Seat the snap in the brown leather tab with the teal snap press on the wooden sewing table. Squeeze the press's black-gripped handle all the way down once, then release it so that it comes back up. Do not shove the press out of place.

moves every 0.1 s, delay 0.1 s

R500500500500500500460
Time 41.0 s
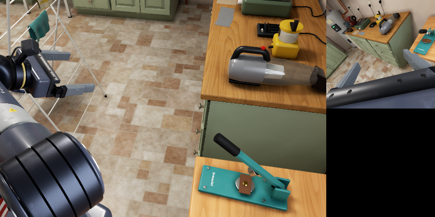C544 R450611395567542561559518422110e467578297

R503501500499501500460
R508503501496503501460
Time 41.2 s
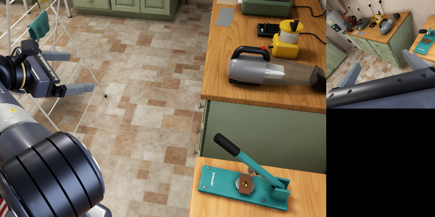C544 R450611395567542560559518421102e467578297

R514506502493506502460
R521509502490509502460
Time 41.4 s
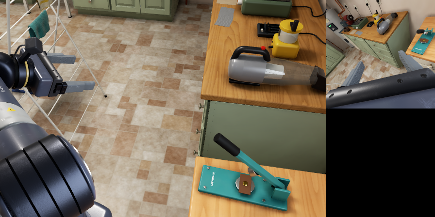C544 R452612395569545557557515419084e465577296

R527511503488511503460
R531513503487512505460
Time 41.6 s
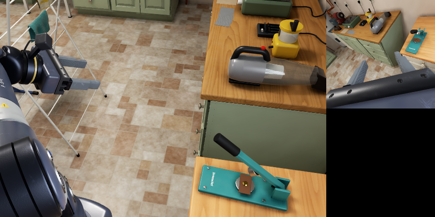C544 R457614396572551547550509414066e458576294

R535514503487512507460
R536514504488512508460
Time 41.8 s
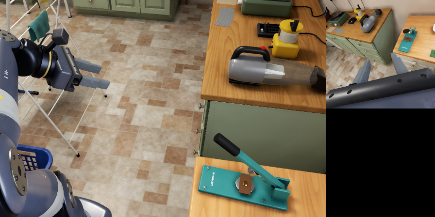C544 R464617396573559535541502409048e447573295

R539514504489513508460
R540515504490512509465
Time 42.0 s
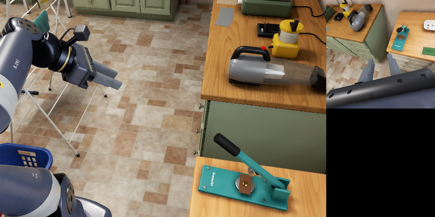C544 R473621397572566522533496406030e438570299

R543515502492512510500
R545516501494513511500
